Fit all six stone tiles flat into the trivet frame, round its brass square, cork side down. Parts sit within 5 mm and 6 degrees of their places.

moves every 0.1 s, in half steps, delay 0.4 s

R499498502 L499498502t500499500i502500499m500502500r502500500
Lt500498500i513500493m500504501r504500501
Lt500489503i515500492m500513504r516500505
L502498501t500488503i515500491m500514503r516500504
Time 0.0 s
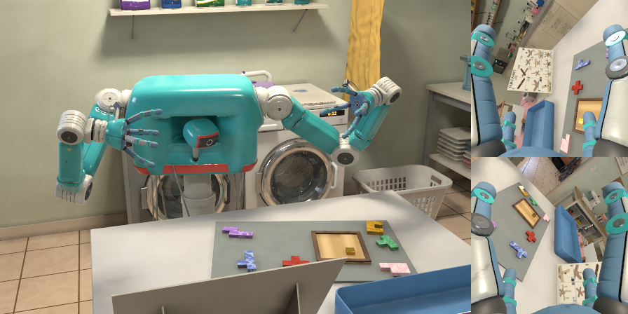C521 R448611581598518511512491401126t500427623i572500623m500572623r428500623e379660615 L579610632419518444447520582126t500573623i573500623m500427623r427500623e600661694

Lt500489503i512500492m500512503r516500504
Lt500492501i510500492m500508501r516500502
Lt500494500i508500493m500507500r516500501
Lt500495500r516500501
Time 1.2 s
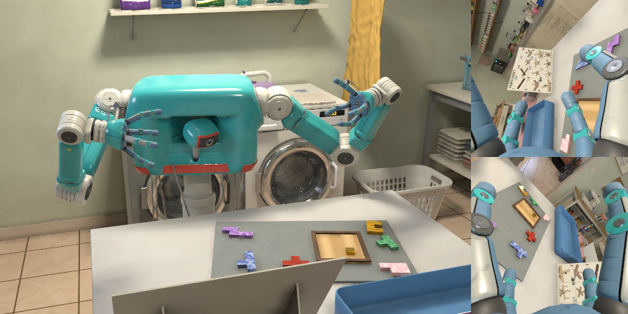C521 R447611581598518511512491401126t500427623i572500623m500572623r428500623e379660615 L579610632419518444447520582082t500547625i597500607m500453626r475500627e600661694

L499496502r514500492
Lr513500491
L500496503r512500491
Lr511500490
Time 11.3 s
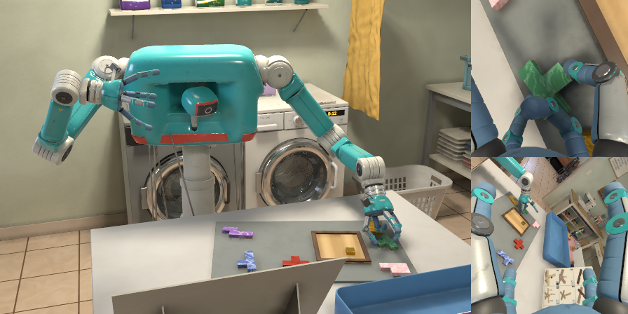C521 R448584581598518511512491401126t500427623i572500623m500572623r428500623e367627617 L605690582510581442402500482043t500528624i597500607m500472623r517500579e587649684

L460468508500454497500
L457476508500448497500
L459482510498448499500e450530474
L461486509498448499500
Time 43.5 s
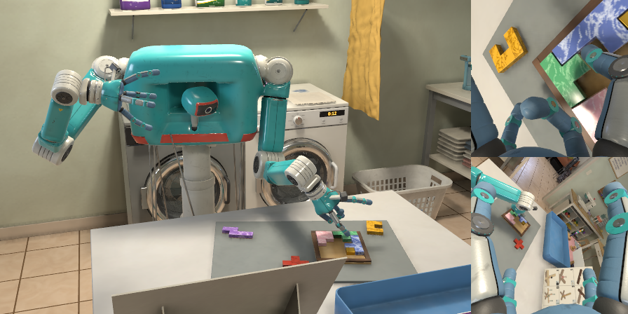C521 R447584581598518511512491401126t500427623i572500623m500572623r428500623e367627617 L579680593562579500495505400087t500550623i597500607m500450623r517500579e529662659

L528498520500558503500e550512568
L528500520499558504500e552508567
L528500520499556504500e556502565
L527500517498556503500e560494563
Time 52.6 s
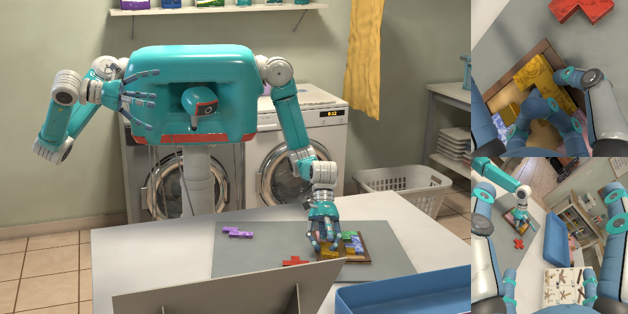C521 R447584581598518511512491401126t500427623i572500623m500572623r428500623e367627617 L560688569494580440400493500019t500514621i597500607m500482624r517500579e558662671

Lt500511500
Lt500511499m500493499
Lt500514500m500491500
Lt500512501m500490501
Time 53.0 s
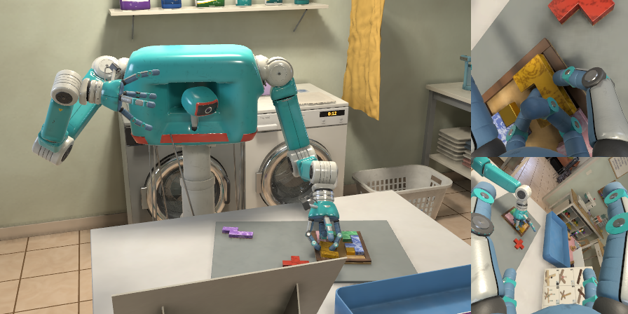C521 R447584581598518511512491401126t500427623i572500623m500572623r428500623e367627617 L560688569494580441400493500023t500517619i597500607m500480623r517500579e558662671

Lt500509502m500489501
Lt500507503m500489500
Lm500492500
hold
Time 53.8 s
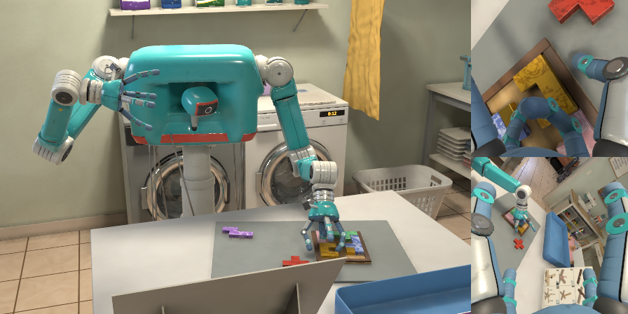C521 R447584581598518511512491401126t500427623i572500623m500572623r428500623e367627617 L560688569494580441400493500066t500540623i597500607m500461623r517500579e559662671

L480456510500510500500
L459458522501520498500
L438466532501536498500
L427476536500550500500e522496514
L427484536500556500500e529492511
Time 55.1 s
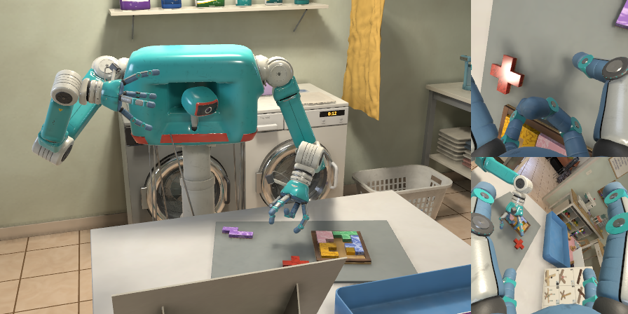C521 R447584581598518511512491401126t500427623i572500623m500572623r428500623e367627617 L530676584458581458426497568066t500540623i597500607m500460623r517500579e567659672

L435506529499558502500
L435512529499556502500
L437516529498554499500
L450522525498546499500
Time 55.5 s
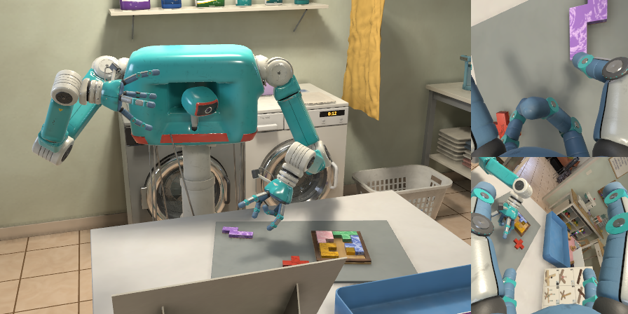C521 R447584581598518511512491401126t500427623i572500623m500572623r428500623e367627617 L515677592445581479462498592066t500540623i597500607m500460623r517500579e568657666

L463526517499534502500
L480516510
L494504505500504500500
hold
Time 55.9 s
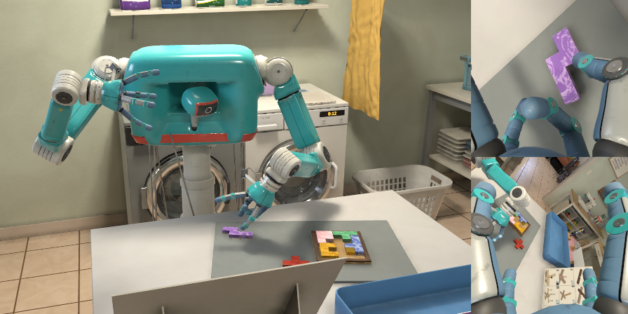C521 R447584581598518511512491401126t500427623i572500623m500572623r428500623e367627617 L501680598442581502503500600066t500540623i597500607m500460623r517500579e565656658

hold
L500498500500500500500
hold
L502500501
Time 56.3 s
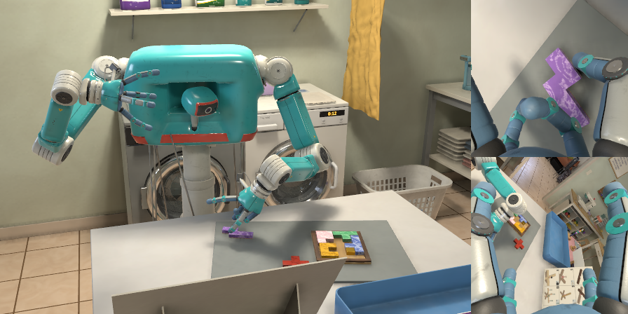C521 R447584581598518511512491401126t500427623i572500623m500572623r428500623e367627617 L497683600442581508514500599066t500540623i597500607m500460623r517500579e564656657

L504508505
L505518506500502500500
L504524505
L500522503
L499514502
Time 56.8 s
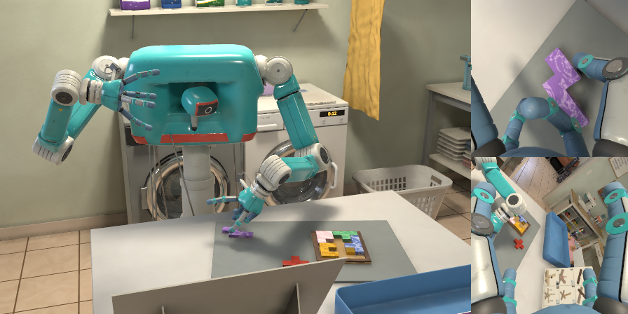C521 R447584581598518511512491401126t500427623i572500623m500572623r428500623e367627617 L498684600442581508514500599066t500540623i597500607m500460623r517500579e564656658

L500506503
hold
hold
L500498500
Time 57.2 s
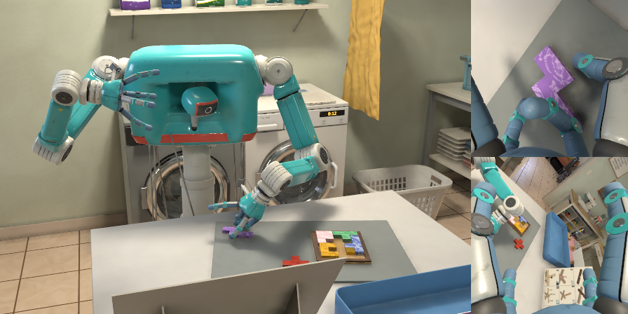C521 R447584581598518511512491401126t500427623i572500623m500572623r428500623e367627617 L498689601442581509515500599066t500540623i597500607m500460623r517500579e564657659

hold
hold
hold
Lt500488500m500511500
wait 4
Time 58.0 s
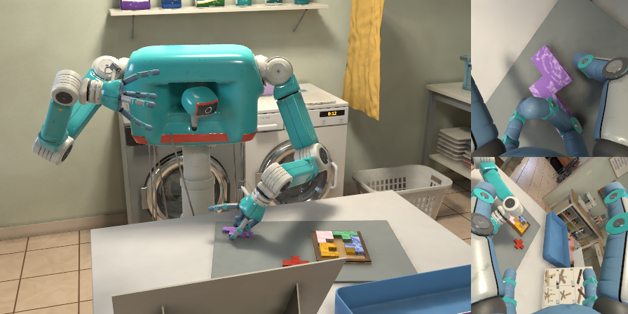C521 R447584581598518511512491401126t500427623i572500623m500572623r428500623e367627617 L498690601442581509515500599066t500540623i597500607m500461623r517500579e564657659

Lt500498500m500503500
Lm500505499
Lt500497499m500506499
Lm500507498
Lt500496498m500508498
Lm500508497
hold
L499494502
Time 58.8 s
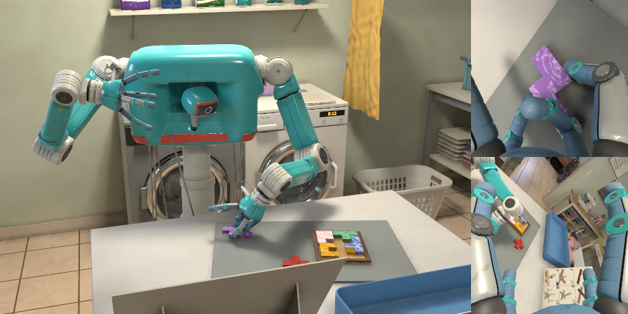C521 R447584581598518511512491401126t500427623i572500623m500572623r428500623e367627617 L498690601442581509515500599044t500529623i597500607m500472623r517500579e564657659

L499486502
L503474500
L517460493
L534450483
L563452471500498500500
L587458462
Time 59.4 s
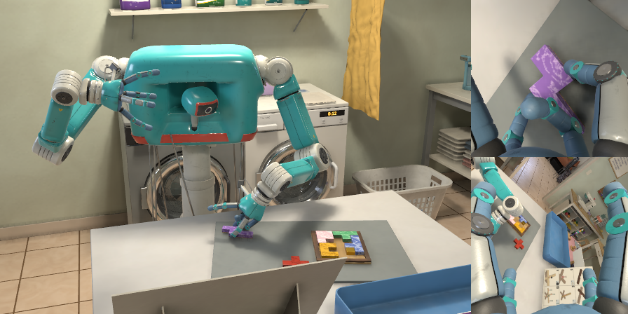C521 R447584581598518511512491401126t500427623i572500623m500572623r428500623e367627617 L498689601442581509515500599043t500529623i597500607m500473623r517500579e564657659

L598468457500498500500
L601474452500496497500e536470481
L600480454500496497500
L602486455498496499500
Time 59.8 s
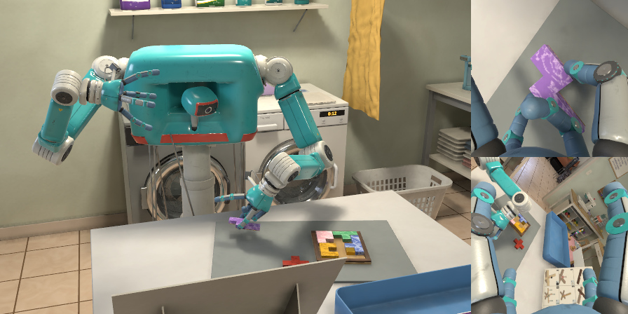C521 R447584581598518511512491401126t500427623i572500623m500572623r428500623e367627617 L508679596442581508514500599043t500529623i597500607m500473623r517500579e571652655

L602490455498496499500
L604492455500496497500
L602496455500496497500
L603500453500496497500
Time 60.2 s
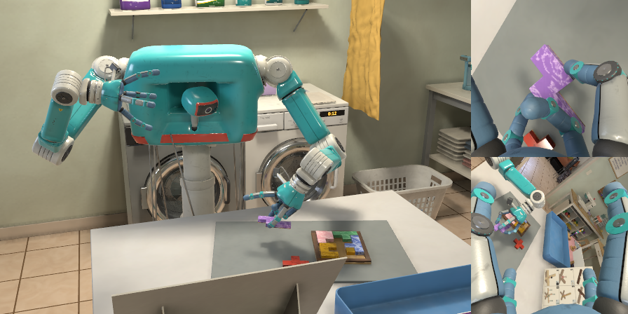C521 R447584581598518511512491401126t500427623i572500623m500572623r428500623e367627617 L530675586443582507512500599043t500529623i597500607m500473623r517500579e579645651

L602506455500496497500
L598512457500496497500
L577522469
L551528480498498499500
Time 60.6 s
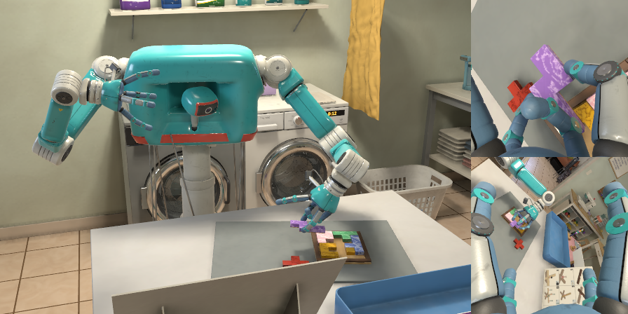C521 R447584581598518511512491401126t500427623i572500623m500572623r428500623e367627617 L552675575444583505509500600043t500529623i597500607m500473623r517500579e584636644

L526526492
L508518499
hold
L499500502
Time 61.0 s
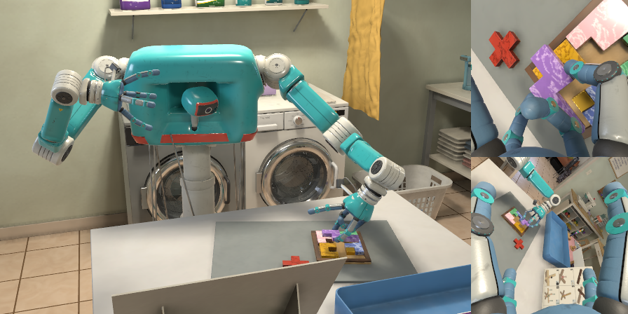C521 R448584581598518511512491401126t500427623i572500623m500572623r428500623e367627617 L570678567445583504507500600043t500529623i597500607m500473623r517500579e584628636

hold
hold
hold
L500504500501500496500
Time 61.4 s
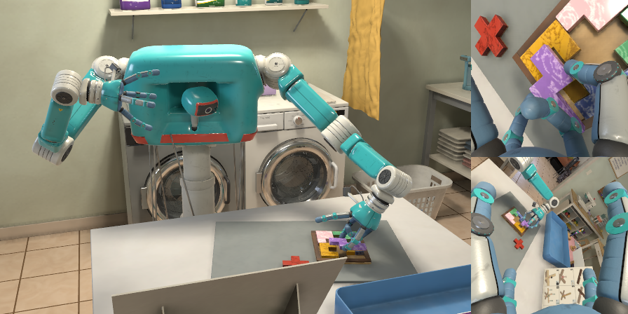C521 R447584581598518511512491401126t500427623i572500623m500572623r428500623e367627617 L573682565445583503507500600043t500529623i597500607m500473623r517500579e582627633

L500512497501500491500
L498512499
L499506502
L500502503
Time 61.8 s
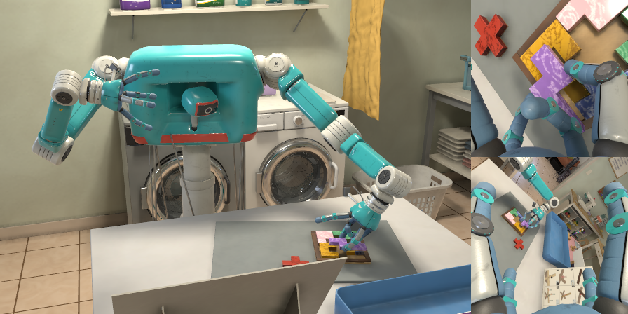C521 R448584581598518511512491401126t500427623i572500623m500572623r428500623e367627617 L573683565446584504507500600043t500529623i597500607m500473623r517500579e582627632

hold
hold
hold
hold
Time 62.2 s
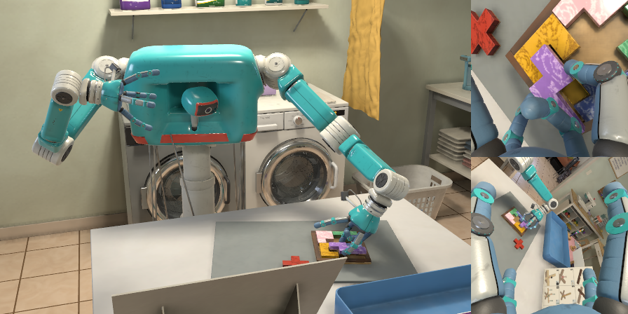C521 R448584581598518511512491401126t500427623i572500623m500572623r428500623e367627617 L573685565448585504507499600043t500529623i597500607m500473623r517500579e581627632

L499498502
L497500500501500498500
L499502502
L500504500500500500500
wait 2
L500496503
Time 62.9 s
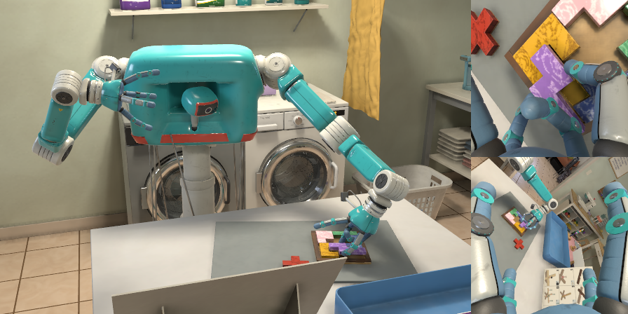C521 R448584581598518511512491401126t500427623i572500623m500572623r428500623e367627617 L572686565449586504507499600043t500529623i597500607m500473623r517500579e580627631

hold
hold
hold
L500500503
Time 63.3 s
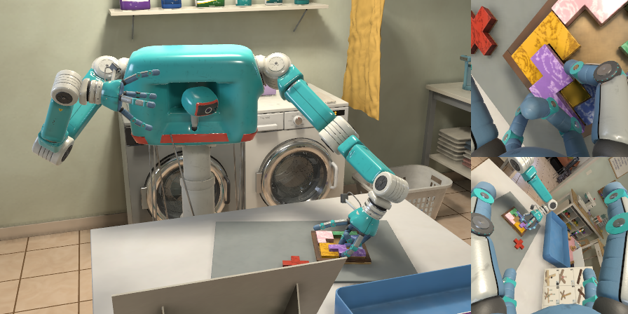C521 R448584581598518511512491401126t500427623i572500623m500572623r428500623e367627617 L573687565448586504507499600043t500529623i597500607m500473623r517500579e580627631

L500502503
L499504504496500502500
L500502503492500501500
L502502504487498501500
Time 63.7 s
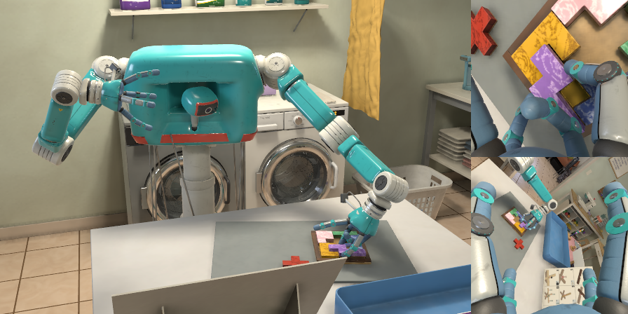C521 R447584581598518511512491401126t500427623i572500623m500572623r428500623e367627617 L573687565449586504507499600043t500529623i597500607m500473623r517500579e580627631

L500500503484498501500
L500500503490500500500
Lt500498500m500499501
Lt500497500m500498501
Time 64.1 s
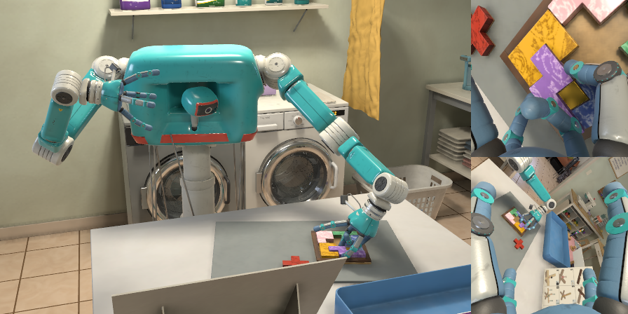C521 R447584581598518511512491401126t500427623i572500623m500572623r428500623e367627617 L573688565448585499506505600043t500529623i597500607m500473623r517500579e581629634

Lm500498501
Lt500495500
hold
Lt500495499m500501499
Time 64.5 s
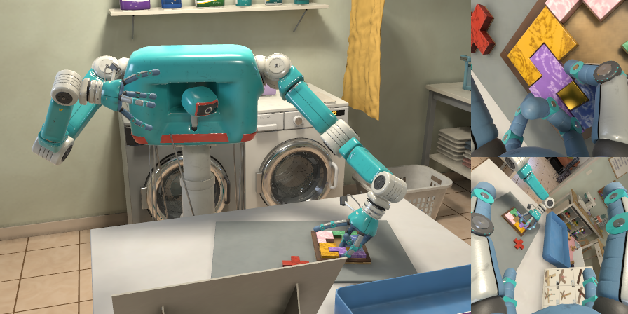C521 R447584581598518511512491401126t500427623i572500623m500572623r428500623e367627617 L573689565448585496506509599045t500529623i597500607m500471623r517500579e582631637

L500492500t500496498m500503499
L500484500t500497497m500504498
L500478500m500506498
L500480500t500499497
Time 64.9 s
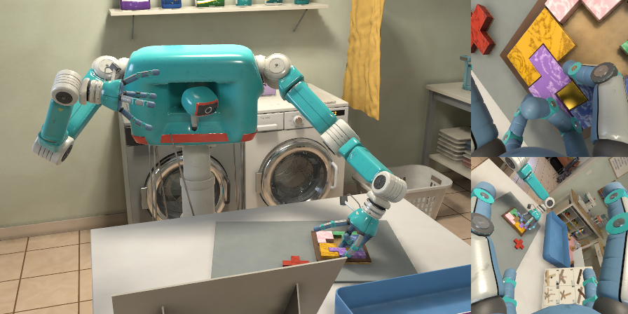C521 R447584581598518511512491401126t500427623i572500623m500572623r428500623e367627617 L573689565448585496506509599044t500528624i597500607m500470624r517500579e582631637

Lt500501499m500500501
Lt500503501m500498501
Lt500502502m500497501
Lt500501502
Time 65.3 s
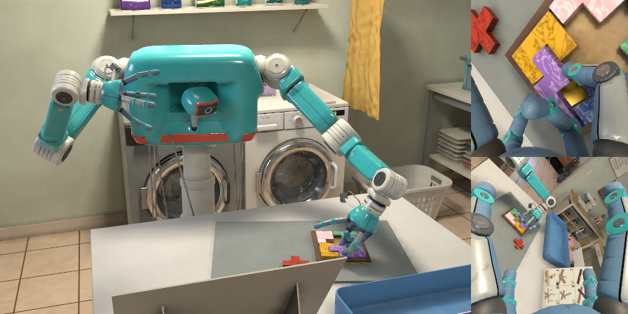C521 R447584581598518511512491401126t500427623i572500623m500572623r428500623e367627617 L573686565448585496506509599038t500525621i597500607m500474622r517500579e583631637

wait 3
L499492502
L499488502500500503500
L500492497506500509500
L497500490513502517500
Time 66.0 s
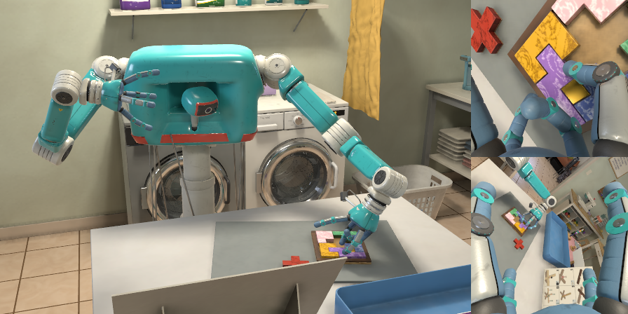C521 R447584581598518511512491401126t500427623i572500623m500572623r428500623e367627617 L573685565448585496506509599043t500528623i597500607m500472623r517500579e583631637

L493504493514502515500
L494502498507500507500
L500502503
L500498503500500500500
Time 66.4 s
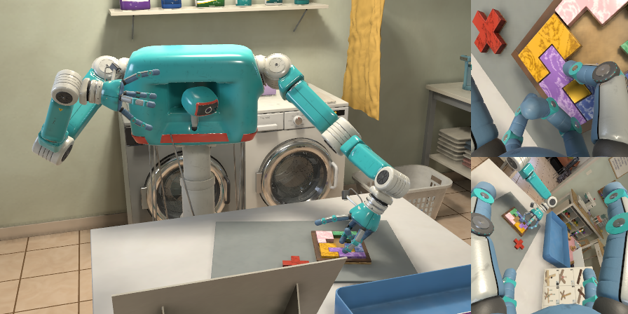C521 R448584581598518511512491401126t500427623i572500623m500572623r428500623e367627617 L573684564442582500506504600043t500528623i597500607m500472623r517500579e581627631

hold
hold
hold
L500498503
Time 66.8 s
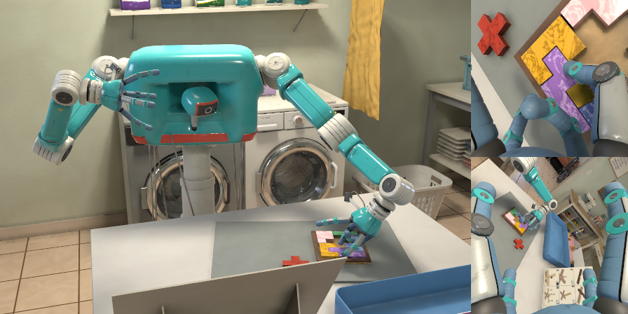C521 R448584581598518511512491401126t500427623i572500623m500572623r428500623e367627617 L572685564440580503506501600043t500528623i597500607m500472623r517500579e578624627

hold
L500490500
L500474500
L493466500500494500500
L481466496500484500500
L470474493500472500500
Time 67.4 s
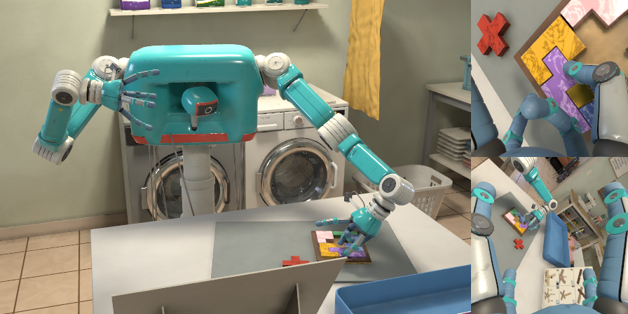C521 R447584581598518511512491401126t500427623i572500623m500572623r428500623e367627617 L572685563440580503506501600043t500528623i597500607m500472623r517500579e578624627

L463484493500458500500
L459490492500450500500
L460492494500446500500
L460496494501446498500
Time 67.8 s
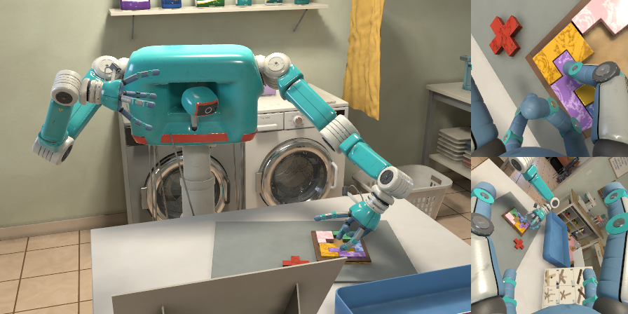C521 R448584581598518511512491401126t500427623i572500623m500572623r428500623e367627617 L569679562440580498499501600043t500528623i597500607m500472623r517500579e582629634

L460498494501448498500
L461500492500448500500
L463500493500446500500
L462502495500446500500
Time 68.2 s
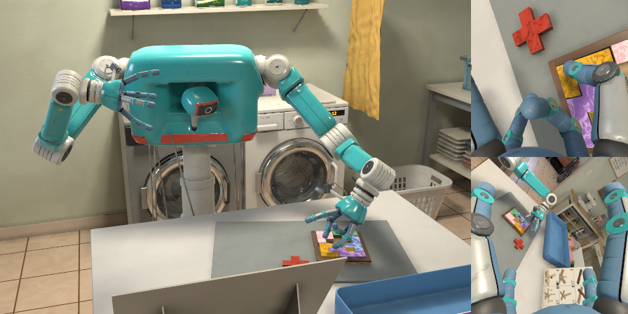C521 R447584581598518511512491401126t500427623i572500623m500572623r428500623e367627617 L561677560445580477462501592043t500528623i597500607m500472623r517500579e582639646

L460504494500446500500
L461504492500448500500
L463506493500448500500
L463508493500448500500
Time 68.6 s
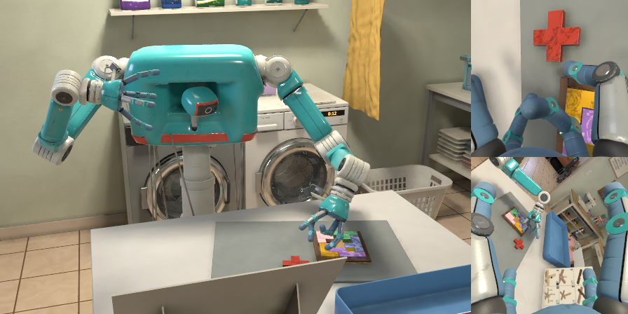C521 R448584581598518511512491401126t500427623i572500623m500572623r428500623e367627617 L553678558458580457429501571043t500528623i597500607m500472623r517500579e577647653

L462512495500448500500
L466514495500452500500
L474516496500462497500
L484514498500476497500
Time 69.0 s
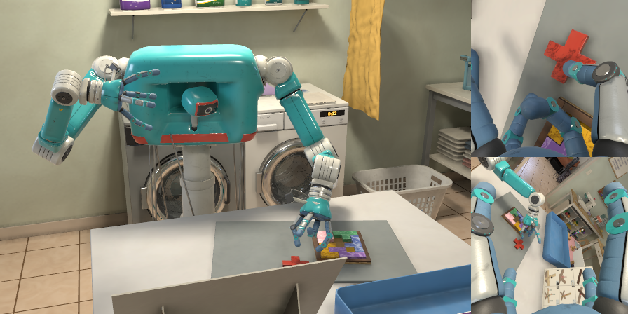C521 R448584581598518511512491401126t500427623i572500623m500572623r428500623e367627617 L545679556477580445408500538043t500528623i597500607m500472623r517500579e567654655

L493506500
L500500500500498500500
L502498501
hold
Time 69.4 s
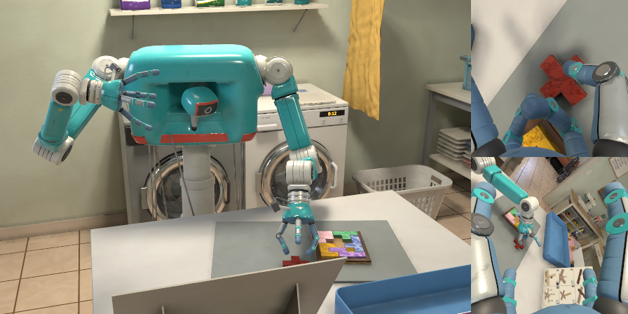C521 R447584581598518511512491401126t500427623i572500623m500572623r428500623e367627617 L539683555496580441400500507043t500528623i597500607m500472623r517500579e556658655

hold
hold
Lt500520500m500487501
Lt500521501m500486502
